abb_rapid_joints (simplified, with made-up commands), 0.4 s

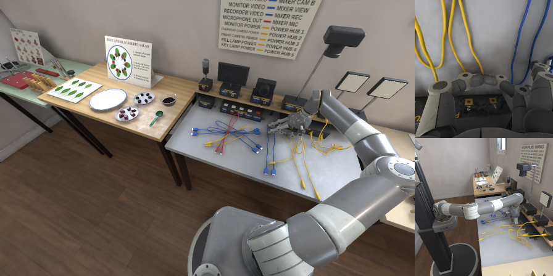R joints 54 77 81 76 -97 98 -98, 696 -132 9, 0 16 -99, 2 99 16, 0, tips 0 -11 157, 30 103 172, 0 7 161, -30 107 171. Torso joints 659. Base. Head 16 52. Camera 12 177 701, 59 17 -79, 28 -96 0
MoveAbsJ [53.7,76.9,81.5,76.5,-96.6,98.1,-98.4], v10, fine, tool0;
g_MoveTo 0.0;
Set_thumb [0.0,-11.4,157.4];
Set_index [30.3,103.2,172.3];
Set_middle [0.0,7.4,160.7];
Set_ring [-30.3,107.0,171.0];
Set_torso [658.5];
Set_base [0.0,0.0,0.0];
Set_head [16.1,51.9];

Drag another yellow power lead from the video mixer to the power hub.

g_MoveTo 22.5;
Set_thumb [0.0,-23.4,158.3];
Set_index [30.3,124.3,157.6];
Set_middle [0.0,21.2,160.3];
Set_ring [-30.3,124.6,156.7];
Set_base [-0.1,0.0,0.0];
Set_head [16.2,51.9];
